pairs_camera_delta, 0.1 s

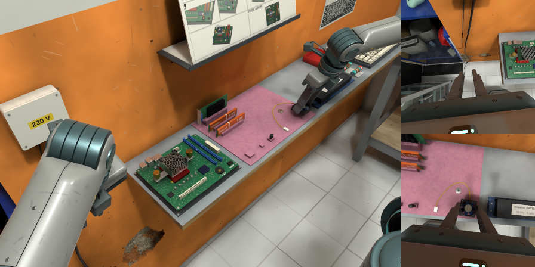R 342 -94 1064, -18 56 81, 76 -44 47, 48. L -217 159 618, -25 53 81, 67 -51 54, 26. Base. Camera 1533, -2 -75 -66

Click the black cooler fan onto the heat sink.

R: position x=-11 y=-33 z=-47 rotation rx=+0.0 ry=-0.4 rz=-0.4 grip=-10 | L: position x=+0 y=+0 z=+0 | base forward=+0 left=+0 turn_left=+0.0
